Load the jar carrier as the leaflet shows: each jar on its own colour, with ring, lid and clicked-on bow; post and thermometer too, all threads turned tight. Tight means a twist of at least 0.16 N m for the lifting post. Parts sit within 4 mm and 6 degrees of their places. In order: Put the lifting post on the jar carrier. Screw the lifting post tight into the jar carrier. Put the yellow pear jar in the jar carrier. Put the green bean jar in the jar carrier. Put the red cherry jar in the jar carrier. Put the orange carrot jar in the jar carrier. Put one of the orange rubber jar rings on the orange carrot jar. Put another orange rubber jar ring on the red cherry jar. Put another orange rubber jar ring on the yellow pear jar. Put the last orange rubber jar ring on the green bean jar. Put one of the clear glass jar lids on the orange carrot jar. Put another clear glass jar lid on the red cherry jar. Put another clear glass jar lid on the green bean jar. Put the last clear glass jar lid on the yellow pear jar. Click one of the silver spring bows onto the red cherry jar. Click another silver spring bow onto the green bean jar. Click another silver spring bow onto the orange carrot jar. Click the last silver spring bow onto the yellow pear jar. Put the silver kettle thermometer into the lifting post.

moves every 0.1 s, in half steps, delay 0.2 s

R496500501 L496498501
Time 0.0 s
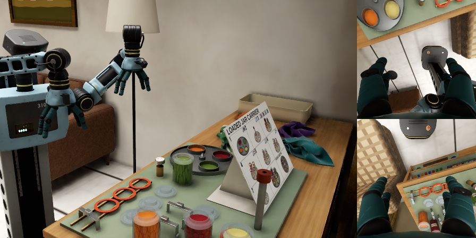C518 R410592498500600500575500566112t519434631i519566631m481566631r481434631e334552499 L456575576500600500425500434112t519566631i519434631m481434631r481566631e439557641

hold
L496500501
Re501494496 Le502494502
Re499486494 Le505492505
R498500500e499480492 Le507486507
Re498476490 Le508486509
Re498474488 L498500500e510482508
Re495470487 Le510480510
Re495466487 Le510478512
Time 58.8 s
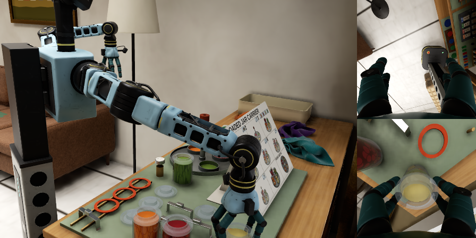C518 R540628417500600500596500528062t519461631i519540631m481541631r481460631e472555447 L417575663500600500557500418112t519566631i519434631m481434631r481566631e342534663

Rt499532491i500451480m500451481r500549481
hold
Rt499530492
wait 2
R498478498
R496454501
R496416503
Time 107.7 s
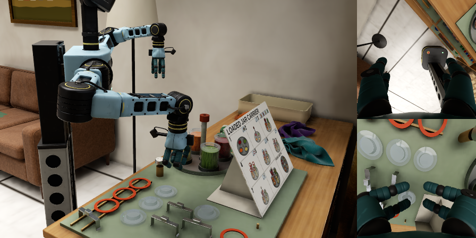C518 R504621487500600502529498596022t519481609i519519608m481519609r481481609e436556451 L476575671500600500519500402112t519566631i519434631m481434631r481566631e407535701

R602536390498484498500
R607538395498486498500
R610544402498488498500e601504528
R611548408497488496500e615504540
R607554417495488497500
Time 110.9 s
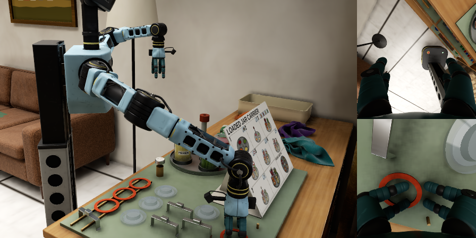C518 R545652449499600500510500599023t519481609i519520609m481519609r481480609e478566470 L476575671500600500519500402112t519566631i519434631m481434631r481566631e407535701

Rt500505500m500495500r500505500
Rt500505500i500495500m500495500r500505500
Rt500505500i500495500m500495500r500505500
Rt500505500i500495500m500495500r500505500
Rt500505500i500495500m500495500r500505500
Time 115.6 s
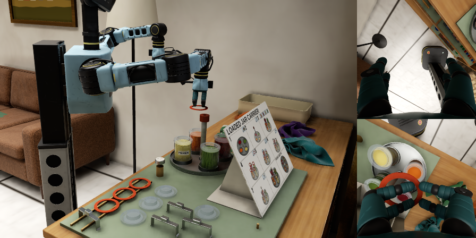C518 R526599594499600499512502599006t519490609i519512609m481512609r481488609e499544523 L476575672500600500519500402112t519566631i519434631m481434631r481566631e407535701

R498600500
R498580500
R498548498
R498524498
hold
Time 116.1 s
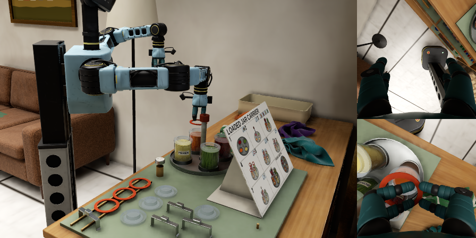C518 R527618597499600499512501599006t519490609i519512609m481512609r481488609e500553527 L476575671500600500519500402112t519566631i519434631m481434631r481566631e407535701

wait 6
R499500496
hold
hold
R497498496
R497498496
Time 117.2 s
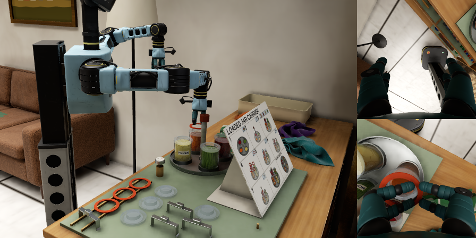C518 R527621597500600499512501599006t519490609i519512609m481512609r481488609e500555526 L476575671500600500519500402112t519566631i519434631m481434631r481566631e407535701

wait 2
R497506494502498498500
R495514493
R495520493e502500498
R495518495t500503498i500495497m500495496r500505496e500500502
R497512496t500501499i500498499m500498499r500502499e500502502 Le502498500
Rt500499500i500501500m500501500r500499500
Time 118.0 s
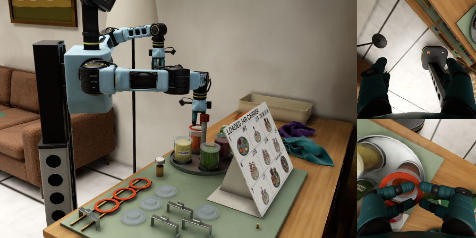C518 R527623596501600500511500599006t519490609i519512609m481512609r481488609e500556525 L476575671500600500519500402112t519566631i519434631m481434631r481566631e407535701

R498502498t500496500i500504500m500504500r500496500
Rt500495500i500505500m500505500r500495500
Ri500503500m500503500r500496500
Ri500502500r500498500
Rt500499500
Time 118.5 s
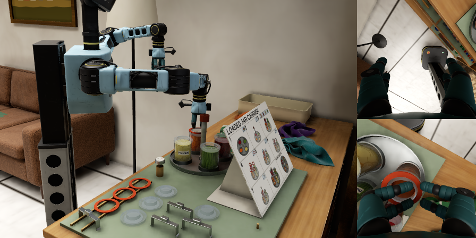C518 R526624596501600500511500599012t519486609i519514609m481514609r481486609e500556525 L476575671500600500519500402112t519566631i519434631m481434631r481566631e407535701

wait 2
R497480496
R497460496
R500430498
R500408498
R500390498
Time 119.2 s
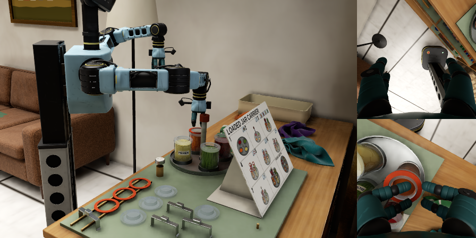C518 R526621596501600500511500599016t519484609i519516609m481516609r481484609e500555525 L476575671500600500519500402112t519566631i519434631m481434631r481566631e407535701

R497382496t500496500i500503500m500504500r500497500e496446501
R497392496e494448503
R497410496t500497500i500503500
R498442498
hold
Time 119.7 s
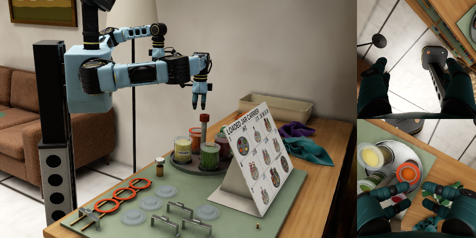C518 R526600596501600500511500599021t519481609i519518609m481519609r481482609e499546524 L476575671500600500519500402112t519566631i519434631m481434631r481566631e407535701

hold
hold
hold
hold
B502503494
B505509483
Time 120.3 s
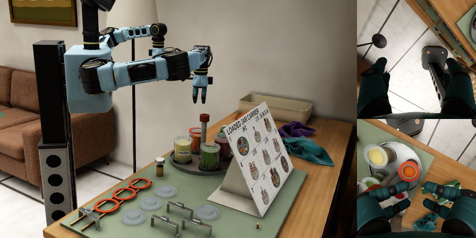C518 R526595596501600500511500599023t519480609i519520609m481520609r481481609e499542525 L476575671500600500519500402112t519566631i519434631m481434631r481566631e407535701

R500500498 B509516470
B513522458
B517527448
B520532438
B523536430
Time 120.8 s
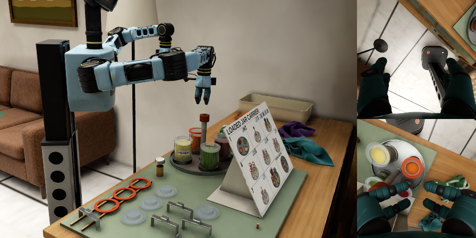C518 R531595592501600500521500598023t519480609i519520609m481520609r481481609e497543524 L488575671500600500510500401112t519566631i519434631m481434631r481566631e419535707

B525539424
B527541420
B527542418
B527542417
B526541420
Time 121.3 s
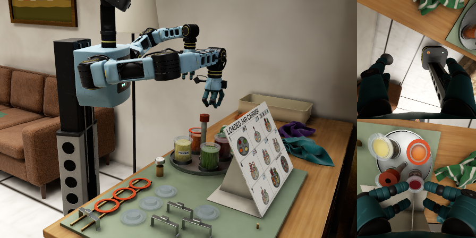C518 R541595579501600500545500589023t519480609i519520609m481520609r481481609e491543522 L520575667500600500484500401112t519566631i519434631m481434631r481566631e460535718

B525539424
B523535430
B521531438
B517527448
B513522459
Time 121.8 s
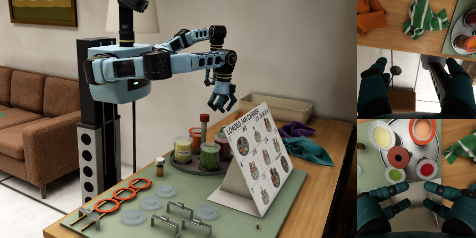C518 R547595565501600499566500575023t519480609i519520609m481520609r481481609e483542521 L548576655500600500460500408112t519566631i519434631m481434631r481566631e508535719

B509516470
B505509483
hold
hold
hold
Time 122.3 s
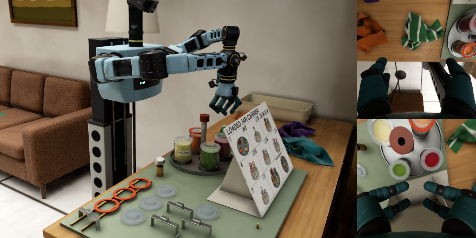C518 R549595556500600499575500566023t519480609i519520609m481520609r481481609e480542521 L562576646500600500448500415112t519566631i519434631m481434631r481566631e531535714

hold
hold
hold
hold
hold
